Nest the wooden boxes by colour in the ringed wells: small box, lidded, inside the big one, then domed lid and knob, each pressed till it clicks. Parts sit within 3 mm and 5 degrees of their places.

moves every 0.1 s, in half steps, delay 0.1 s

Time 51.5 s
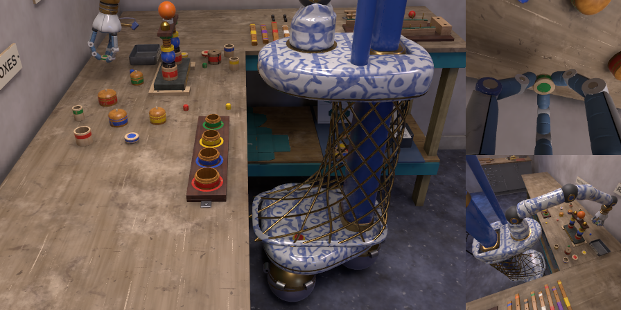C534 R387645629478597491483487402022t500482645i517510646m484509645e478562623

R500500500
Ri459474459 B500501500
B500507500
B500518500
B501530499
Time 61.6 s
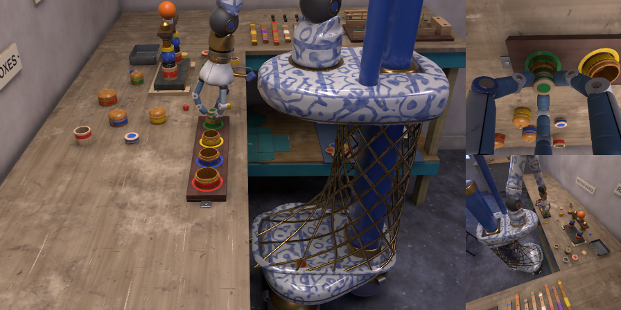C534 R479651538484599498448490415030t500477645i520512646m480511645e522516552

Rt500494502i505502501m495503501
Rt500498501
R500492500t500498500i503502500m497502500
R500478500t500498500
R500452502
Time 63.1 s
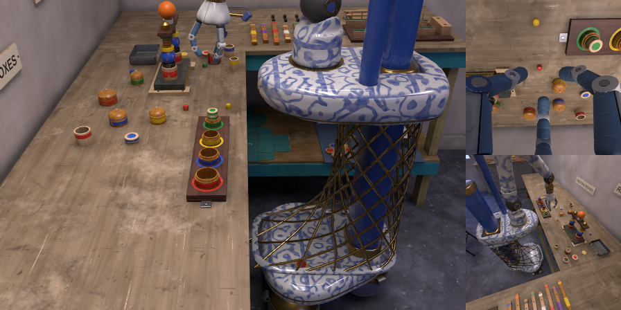C534 R479621574487599498448492415047t500468646i527516647m473516646e549505576

R511506607
R509510606504502498500
R509514606504502496500
R507518606
R505520608502500496500
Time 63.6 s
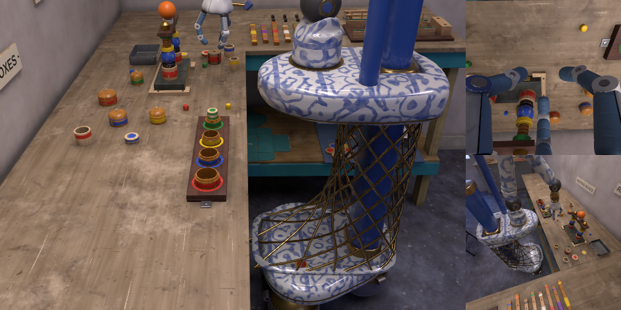C534 R482624603491600498448493415047t500468646i527516647m473516646e542506579

R501522604e430516505
R497524603504500498500
R491526604504500498500
R485528602502500498500
R478532599502500496500
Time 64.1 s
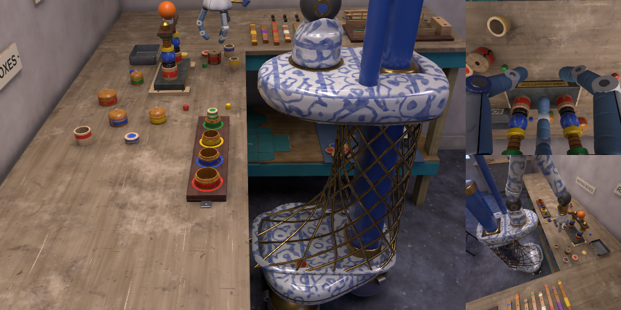C534 R481630632494600498448495415047t500468646i527516647m473516646e521513585

R470534598
R462534595504500498500
R455536589504502498500
R444538582502502498500
R436540577502500498500
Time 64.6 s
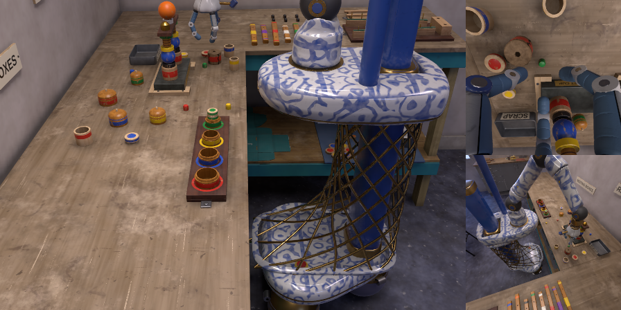C534 R470640657498600499447498415047t500468646i527516647m473516646e503528600

R431542572
R426544564502500500500e448584542
R426546556
R430546546502500500500
R449540532
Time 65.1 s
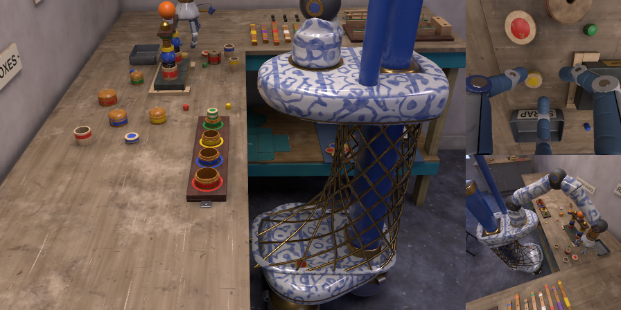C534 R452652674501600499448499415047t500468646i527516647m473516646e490552613

R469532515
R485522506
hold
R498502500502500500500
hold
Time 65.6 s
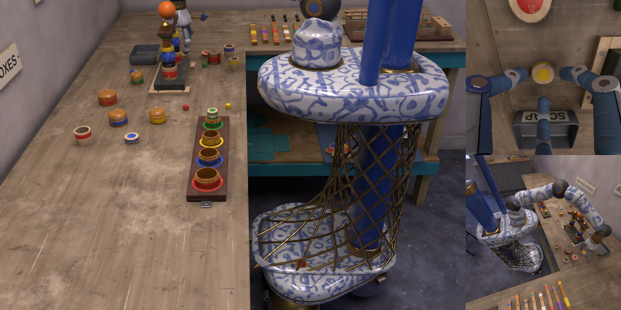C534 R447657676500600499448499415047t500468646i527516647m473516646e488558616

hold
R504510500
R506520499
R504524500
R502524500
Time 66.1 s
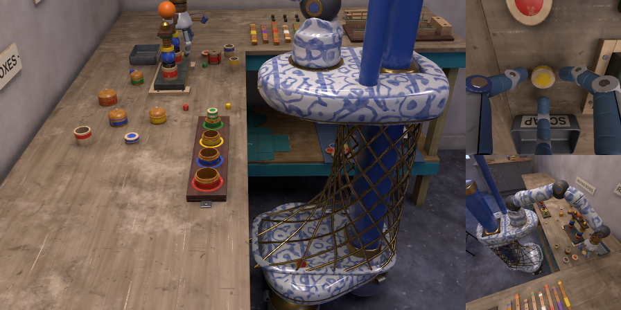C534 R448661676500600500448500415047t500468646i527516647m473516646e488560616

R500520500
R500512500
hold
hold
Rt500502500i498499500m502499500
Rt500508500i493496500m506496500
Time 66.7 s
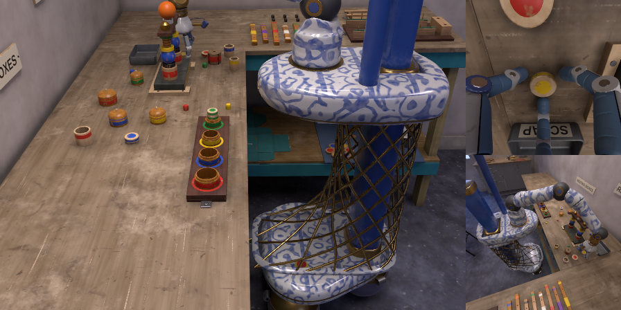C534 R448664676500600500448500415047t500469646i527516646m473516646e487561617

Rt500511500i490494500m509494500
Rt500508500i493496500m507496500
Rt500509497i487493495m513493495
Rt500523487i471483480m529484481
Rt500535477i459476463m541477464
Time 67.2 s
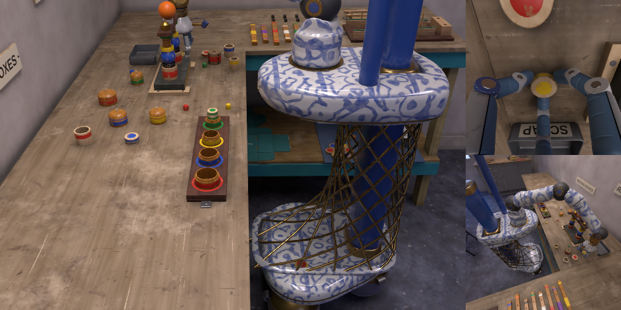C534 R448664676500600500448500415028t500478646i519511646m481511646e487561617

Rt500535475i458475460m541476461
R500498500t500534476i459475461m541476462
R504484498m540476463
R511468493t500533477
R532452481t500533478
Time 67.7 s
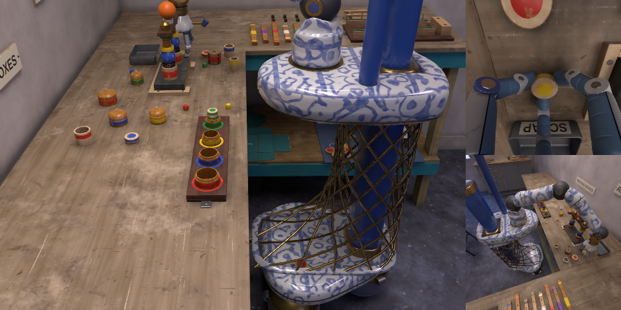C534 R449661676500600500448500415026t500480645i519512645m482511645e488560616

R553444466
R572446454e530414457
R585458449e536418456
R589470446e542426461
R591478446e545434465
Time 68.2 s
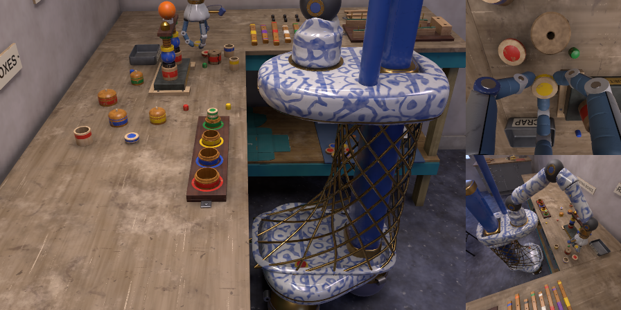C534 R466648665499600500448500415026t500480645i519512645m482511645e495539607

R595486444
R593494444
R585506449
R574516454
R547522471
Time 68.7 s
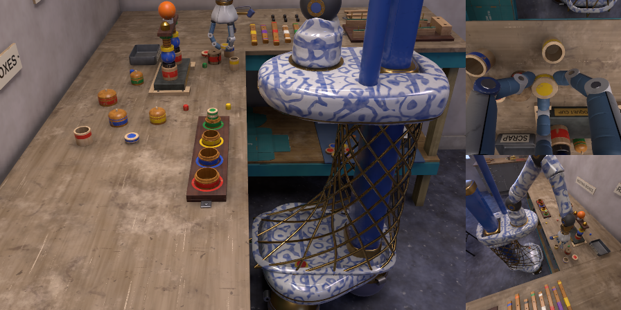C534 R492648649499600500448500415026t500480645i519512645m482511645e510522600

R523522486
R508514495
hold
R502500500500502500500
hold
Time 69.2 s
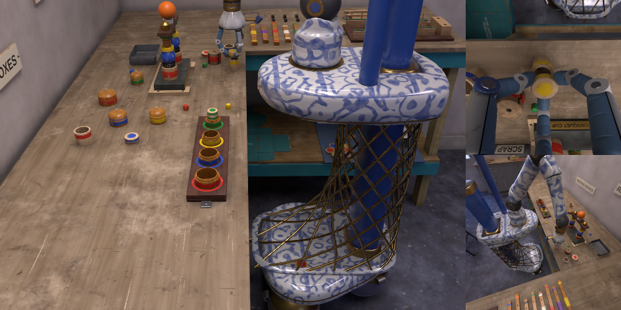C534 R495651647500600500447500415026t500480645i519512645m482511645e510523601

hold
R502500502
R504502504500498500500
R504508504
R502514502i459473461m541477463
R500516500
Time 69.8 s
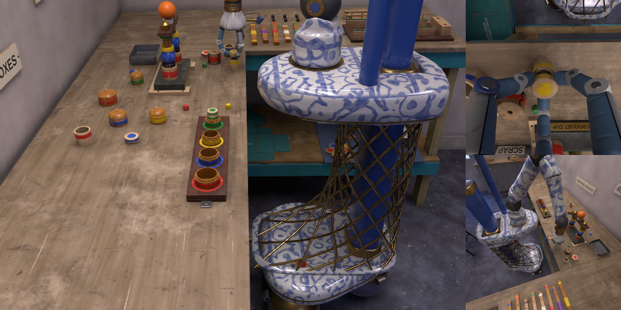C534 R496652648500600500448500415026t500480645i519512645m482511645e510523602

R500516500
R500514500
R500514500
R500516500
R500520500
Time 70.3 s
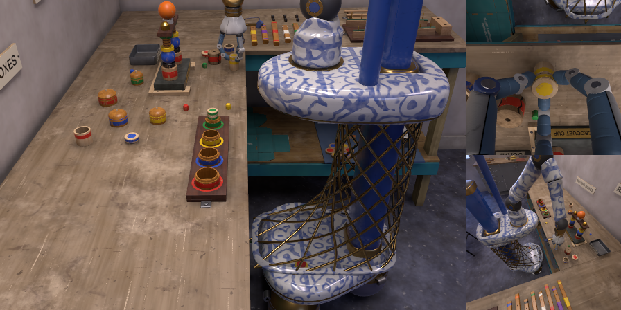C534 R496655648500600500448500415026t500480645i519511645m482511645e509525604

R500522500i458476462m540476464
R500524500
Re486516505
R500522500
R500512498
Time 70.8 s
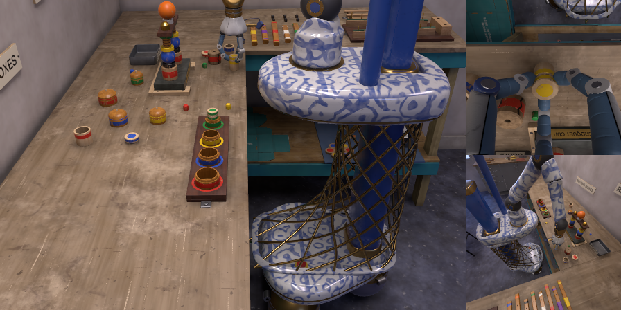C534 R496656648500600500448500415026t500481644i519512645m482512644e508526604

R500500498
R500492500
R500484500
R500484500
hold
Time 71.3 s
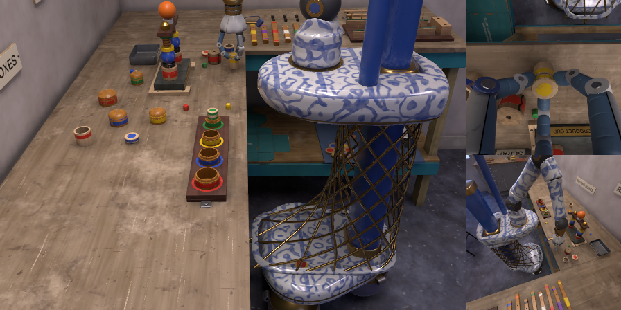C534 R496653648500600500448500415026t500480644i518512645m482511645e509524602

hold
hold
R499488494
R494474483
R485464457
R477458434
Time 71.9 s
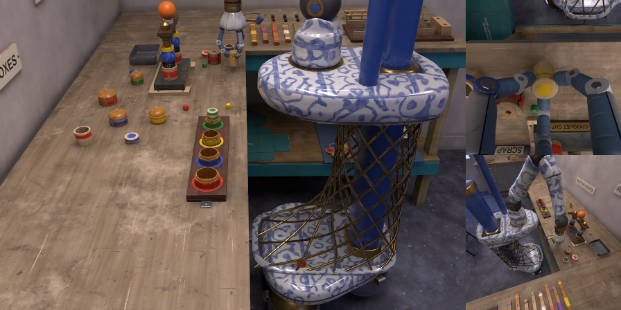C534 R496651646500600500448500415026t500480644i518512645m482511645e511522600

R475462418
R474468410
R472474404e524478439
R474478404e524482443
R476480402
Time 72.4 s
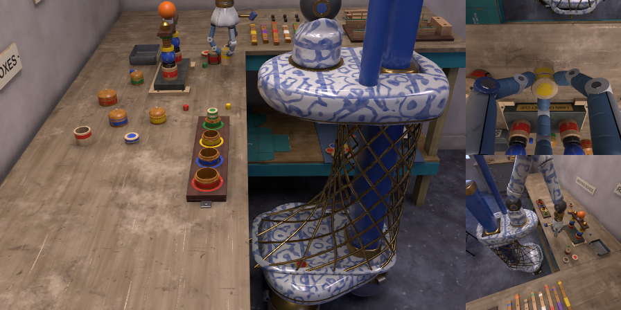C534 R489641623500600501448500415026t500480644i518512645m482511645e518514582

R480482402
R479484400498500498500i460474463m541477463
R481486399
R483488401
R485490401
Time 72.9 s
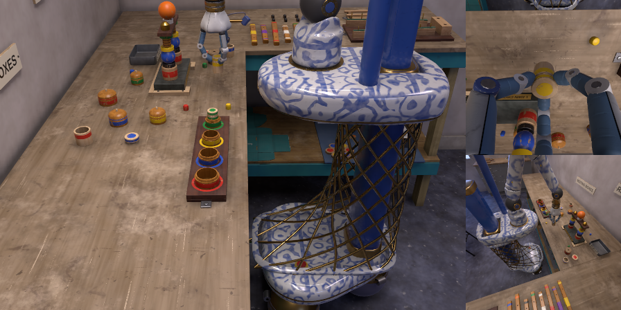C534 R482636593500600501448501415026t500480644i519512645m482511645e528510569

R487492399
R489492399
R491494400
R493496398e506504463
R495498398e506506459
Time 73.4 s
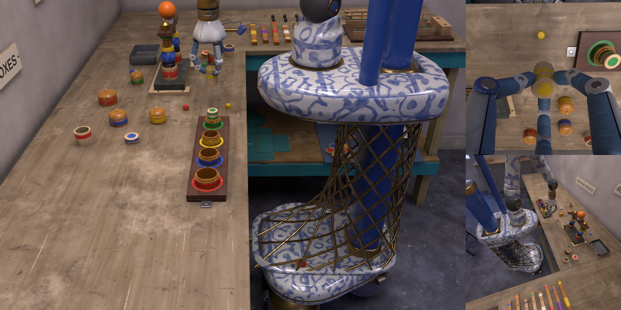C534 R479634567500600500448500415026t500480644i519511645m482511645e532509563

R495498398
R497500400
R499504398
R501508397
R504514401
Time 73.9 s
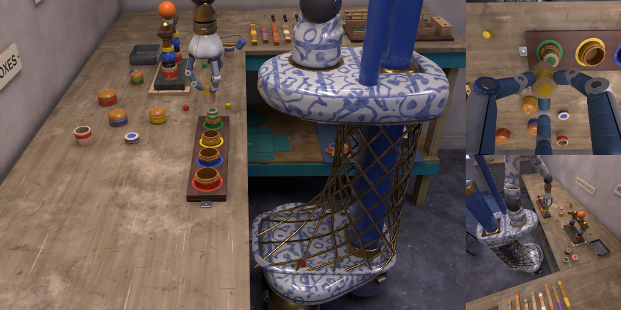C534 R478634536500600500448500415026t500480644i519512645m482511645e532513549

R507520411
R506526427
R503526455
R500522478i459475462m540476463
R499512494
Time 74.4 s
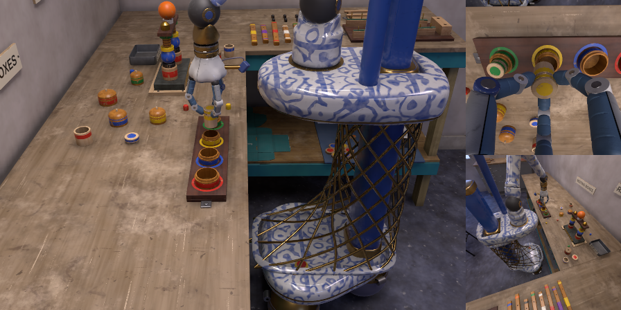C534 R479640517500600500448500415026t500480644i519512645m482511645e530517539

R500504500500500500500
hold
hold
R498506500e501506490
R498514498
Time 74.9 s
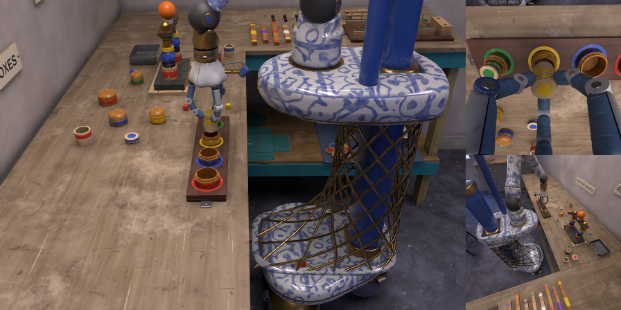C534 R479642516500600500448500415026t500480644i519512645m482511645e529519537

R498518498
R500520500
R500524502
R500528502
R500526500
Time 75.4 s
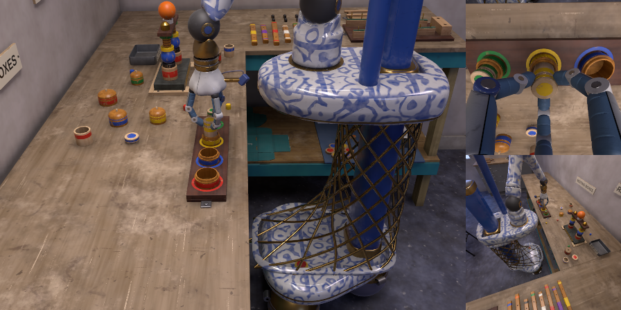C534 R479648516500600500448500415026t500480644i519512645m482511645e527521535

R500520500
R500514502
R500508500
hold
hold
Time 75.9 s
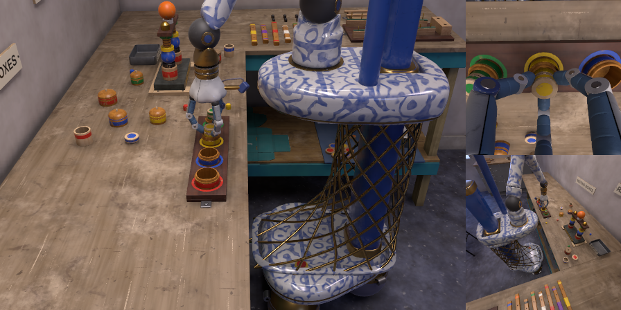C534 R479652516500600500448500415026t500480644i519512645m482511645e524524533

Rt500526484i466480474m533481475
Rt500510496i487492494m513493494
Rt500499500i500500501m500500501
Rt500499500i501501500m499501500
Rt500499500i501501500m499501500
Rt500499499i501501499m499501499
Rt500495500i504502500m496502500
Rt500493501i505503501m494503501
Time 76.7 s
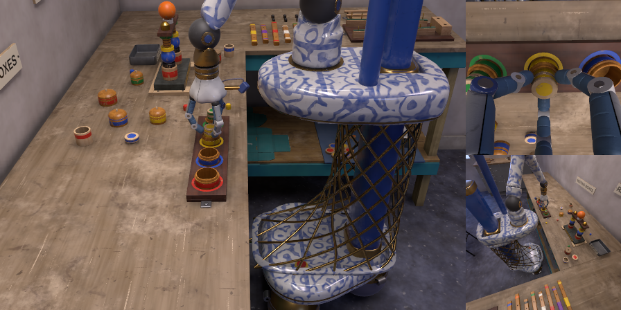C534 R479652516500600500448500415034t500476645i522513646m479513645e524524533

Rt500493502i505502501
Rt500496501
R500498500t500496500i503501500m496502500
R500486500t500494500i505503500m494503500
R500470502i505503500
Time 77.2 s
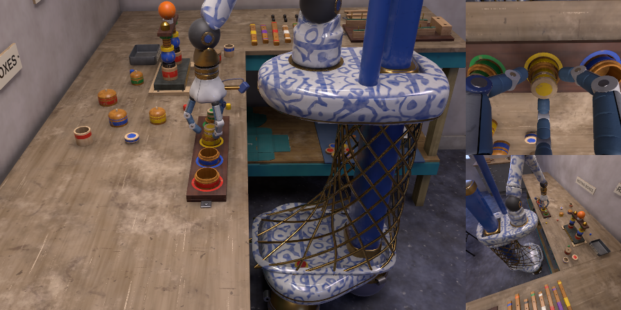C534 R479652516500600500448500415047t500468646i527516646m473516646e524524533

R501462510500502500500
R499460524500506500500
R496460553500512500500
R495462581500516500500
R494468595500520500500
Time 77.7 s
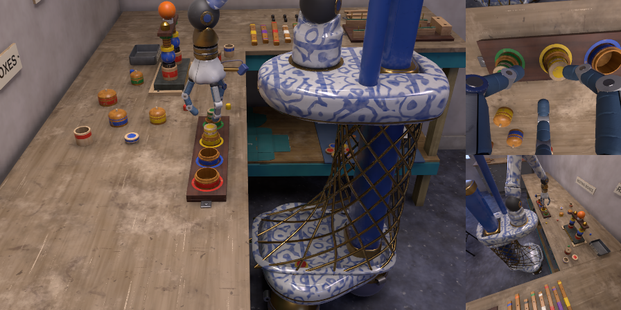C534 R478640527500600499441499419057t500464646i532518647m469518646e529516543

R494474599502522500500
R495478601502522500500
R495480601502522500500e508486537
R495482603502522500500e505490532
R495484601502522500500
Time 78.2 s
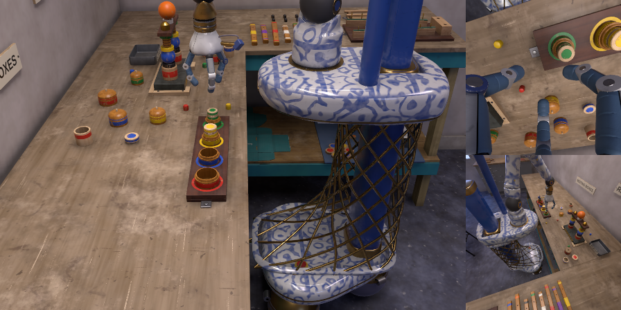C534 R477634552500600499426499432057t500464646i532518647m468518646e531511554

R493486601502522500500
R493488605502522500500
R493488603502522500500
R493490603502524500500
R493492603502524500500
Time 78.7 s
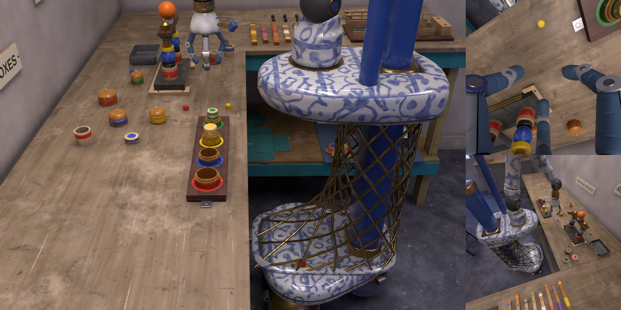C534 R475631581500600500414499450057t500464646i532518647m468518646e531510564

R493494603502522500500
R493496603502522500500
R491496606502522500500e459516514
R493498603502522500500e454520517
R493500605502522502500e453522527
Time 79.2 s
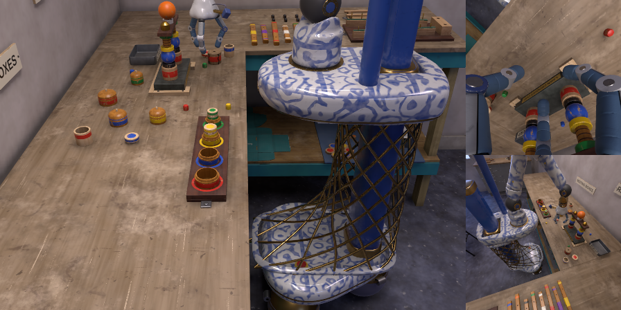C534 R474629610500600500405500469057t500464646i532518647m468518646e522512570

R493504605502522502500
R493506603502522500500
R493508603502522500500
R495512603502522502500
R495516601502522502500
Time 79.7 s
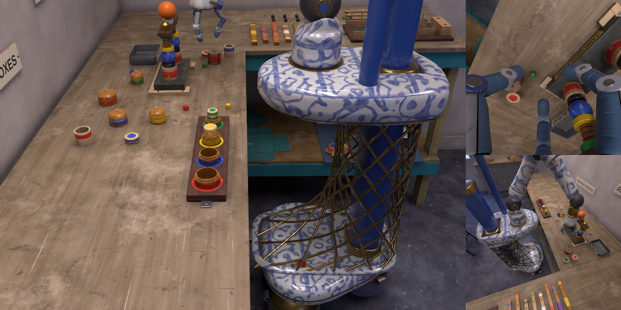C534 R472631639500600500400500490057t500464646i532518647m468518646e508520581

R493522601502522502500e454548557
R492528597502522502500e456554559
R494536595502522502500
R495548589502520502500
R495560583502518502500
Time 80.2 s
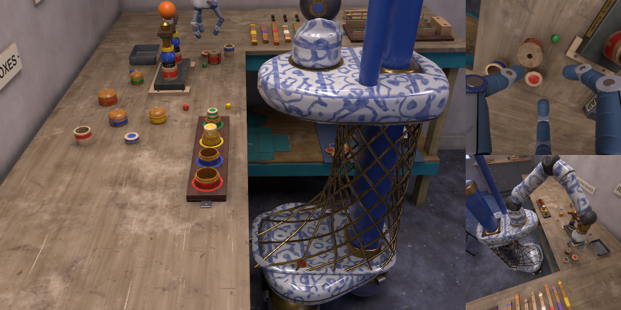C534 R471639667500600501401500512057t500464646i532518647m468518646e496534598

R496568561502512502500
R498568538502508502500
R498554518
R496534504
R498516500
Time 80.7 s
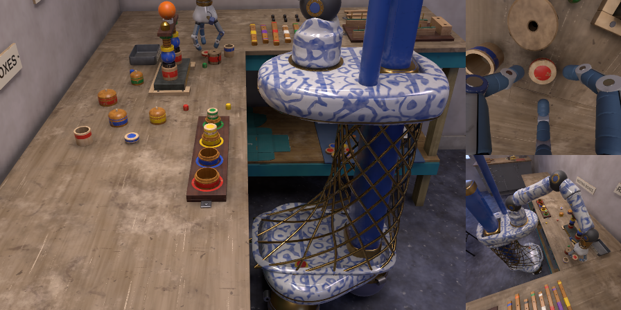C534 R470656679500600501402499520057t500464646i532518647m468518646e491550612

R500504500500500500500
hold
hold
R502510498
R502520496e492512497
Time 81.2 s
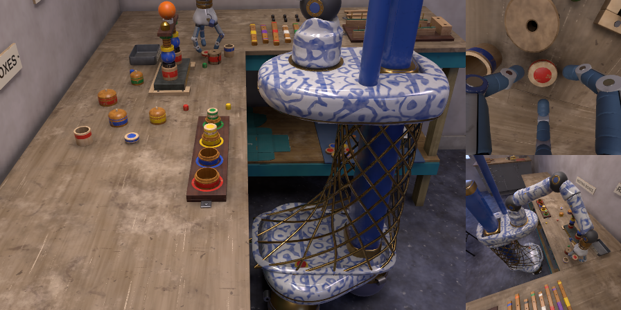C534 R471658679500600501402500520057t500464646i532518647m468518646e490551613

R502524498
R500524498
R500518500
R500510500
R500504500
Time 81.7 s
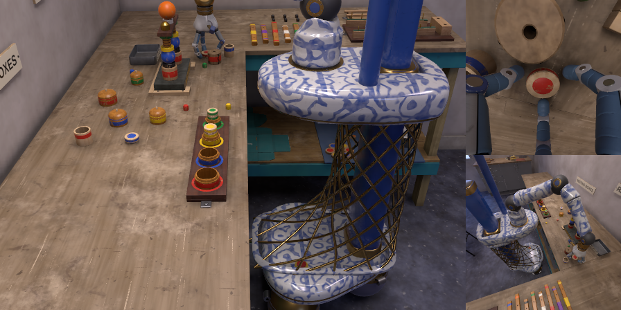C534 R471663679500600501402500520057t500464646i532518647m468518646e489554613

hold
Rt500502500i498499500m502499500
Rt500508500i493496500m507496500
Rt500511500i490494500m510494500
Rt500508500i493496500m507496500
Rt500509497i487492495m513493495
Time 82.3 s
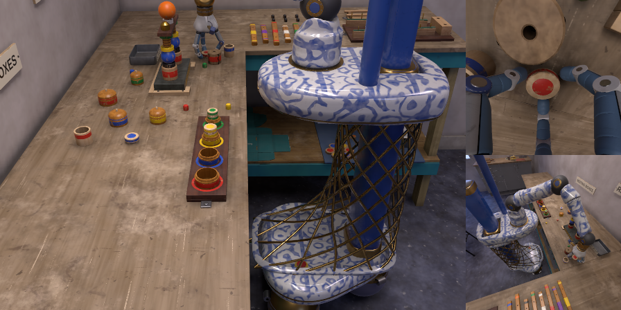C534 R471663679500600501402499520042t500472646i525515647m475515646e489554614

Rt500523489i471483482m529483483
Rt500535478i458476465m542476466
Rt500536477i457475463m543475464
R500498500i458476464
R500486500t500534479
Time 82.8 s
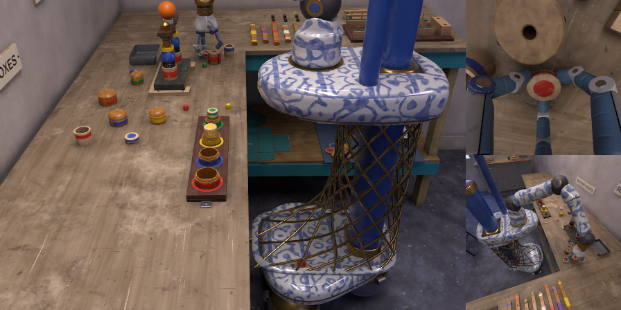C534 R471663679500600501402499520036t500475645i523513645m477513645e489554614

R500466500
R500440496
R501418492
R505410473500496500500
R509414451500490500500e522434445
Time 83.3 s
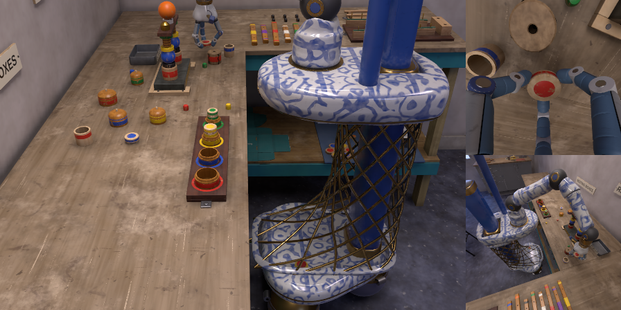C534 R471648677499600501402499520036t500475645i523514645m477513645e493542607

R513426432500486498500e525434435
R513440418500484498500e531436432
R516454408498484498500e539438432
R518464402498482498500e545442433
R518472402500480498500e550448436
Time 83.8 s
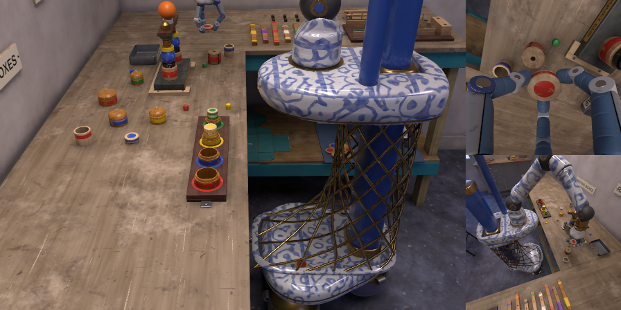C534 R474632659499600502400499508036t500475645i523514645m477513645e500528592

R516478400498480498500e554454440
R515482398498480498500e557458446
R513486396500480498500e561462451
R509488394500478498500e562466459
R505492395498478498500e559474468
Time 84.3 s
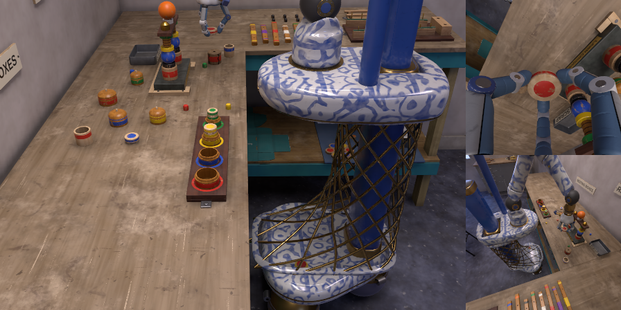C534 R478626631499600502401499489036t500475645i523514645m477513645e517514576

R499496396498478498500e552480474
R493498396498476498500e542486479
R479502400498474500500
R468506405498472500500
R451508413498472500500
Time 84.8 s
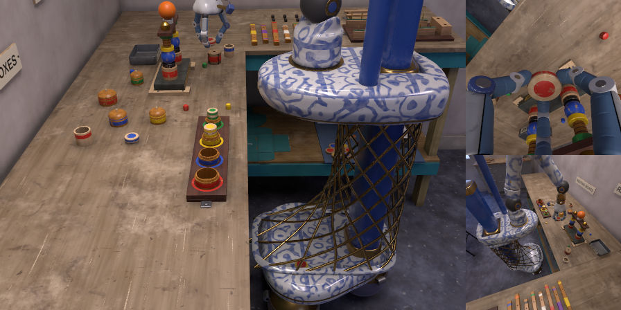C534 R475625599499600501407499464036t500475645i523514645m477513645e529510568

R434510425498472500500
R419516442498474500500
R407518460498476500500
R401518476498478500500t500533480i457476465m543476464
R398518491498480502500e424550482
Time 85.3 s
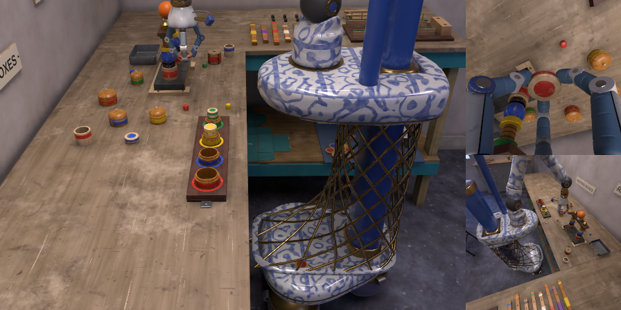C534 R457629583500600501418500443036t500475645i523514645m477513645e517516560

R398520501500482504500
R396522507500482502500
R397522515498484502500
R398522521498486502500
R400524525500488502500
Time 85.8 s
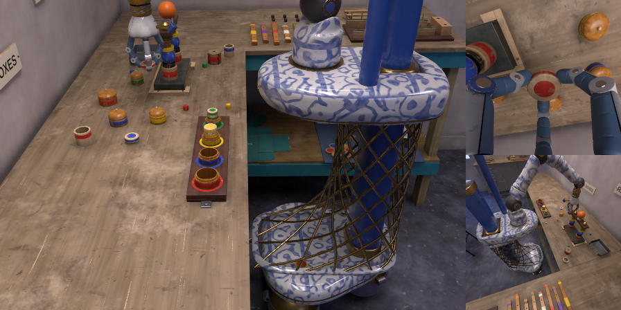C534 R428634583500600501429500430036t500475645i523514645m477514645e496532559

R402526526500488504500
R408528528498490504500
R424530526498492502500
R450528521
R473524513500498504500
